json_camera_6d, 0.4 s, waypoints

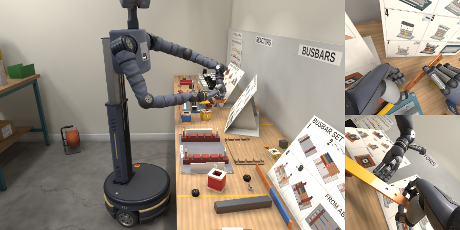R 322 -88 1675, 75 57 34, 53 -82 22, 14, tips 17 26 107, 18 64 109, 6 45 63, -10 43 56, -22 42 51. L 304 -126 1759, -62 74 -24, -74 -66 -12, 23, tips 15 -28 124, 21 -66 125, 4 -66 125, -12 -67 122, -28 -68 109. Base. Camera 1464, -1 -93 -36
{"right": {"position": [0.322, -0.088, 1.675], "rotation": [-0.399, -0.018, 0.917, 0.533, -0.818, 0.216], "gripper": 0.014, "thumb": [0.017, 0.026, 0.107], "index": [0.018, 0.064, 0.109], "middle": [0.006, 0.045, 0.063], "ring": [-0.010, 0.043, 0.056], "little": [-0.022, 0.042, 0.051]}, "left": {"position": [0.304, -0.126, 1.759], "rotation": [0.249, -0.103, -0.963, -0.741, -0.661, -0.121], "gripper": 0.023, "thumb": [0.015, -0.028, 0.124], "index": [0.021, -0.066, 0.125], "middle": [0.004, -0.066, 0.125], "ring": [-0.012, -0.067, 0.122], "little": [-0.028, -0.068, 0.109]}, "base": [0.000, 0.000, 0.000]}

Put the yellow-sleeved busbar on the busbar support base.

{"right": {"position": [0.321, -0.089, 1.675], "rotation": [-0.399, -0.017, 0.917, 0.532, -0.819, 0.217], "gripper": 0.000, "thumb": [0.015, 0.032, 0.104], "index": [0.021, 0.050, 0.100], "middle": [0.006, 0.045, 0.063], "ring": [-0.010, 0.043, 0.055], "little": [-0.021, 0.041, 0.052]}, "left": {"position": [0.302, -0.123, 1.759], "rotation": [0.249, -0.103, -0.963, -0.741, -0.660, -0.121], "gripper": 0.023, "thumb": [0.015, -0.028, 0.124], "index": [0.021, -0.065, 0.125], "middle": [0.004, -0.065, 0.124], "ring": [-0.012, -0.066, 0.122], "little": [-0.027, -0.068, 0.109]}, "base": [0.000, 0.000, 0.000]}
